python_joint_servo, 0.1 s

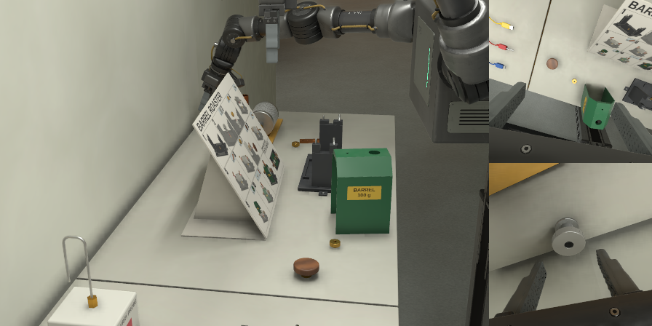R joints 87 32 -115 23 -52 18 107, 733 -566 75, 39 -10 -91, 26 97 0, 65. L joints 156 24 -139 94 -78 56 139, 473 305 459, 0 0 -100, 0 -100 0, 110. Torso joints 837. Base. Camera 422 1604 754, 8 -92 -38, -100 -8 -3
right.servo_j([1.518, 0.564, -2.007, 0.395, -0.901, 0.314, 1.876])
right.gripper.move(0.065)
left.servo_j([2.728, 0.426, -2.425, 1.646, -1.361, 0.974, 2.429])
left.gripper.move(0.110)
torso.move(0.837)
base.move(0.000, 0.000, 0.000)

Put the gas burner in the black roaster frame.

right.servo_j([1.469, 0.554, -1.997, 0.373, -0.856, 0.311, 1.872])
left.servo_j([2.727, 0.426, -2.426, 1.645, -1.361, 0.974, 2.428])
